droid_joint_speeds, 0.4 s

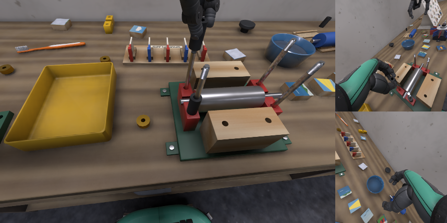R joints 115 68 -35 74 87 -113 -17, 502 -473 241, 0 0 -100, 91 42 0, 59, tips 15 10 124, 23 84 125, 6 84 126, -10 41 66, -21 39 59. L joints 131 33 -71 118 94 -73 67, 412 -74 175, -11 -30 -95, -86 51 -6, 10, tips 15 -34 125, 24 -59 125, 6 -59 125, -10 -43 56, -22 -41 51. Torso joints 98. Base. Head -7 36. Camera 229 -11 248, 56 -10 -82, -11 -99 4

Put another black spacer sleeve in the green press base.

[0.00, 0.00, 0.00, 0.00, 0.00, 0.00, 0.00, 0.39, 0.000, 0.000, 0.000, 0.000, 0.000, 0.000, 0.000, 0.000, 0.000, 0.000, 0.000, 0.000, 0.000, 0.000, 0.000, -0.04, 0.02, -0.02, 0.06, -0.05, 0.03, 0.03, 1.00, 0.000, 0.000, 0.000, 0.000, 0.000, 0.000, 0.000, 0.000, 0.000, 0.000, 0.000, 0.000, 0.000, 0.000, 0.000, 0.000, 0.000, 0.000, 0.000, 0.00, 0.00]
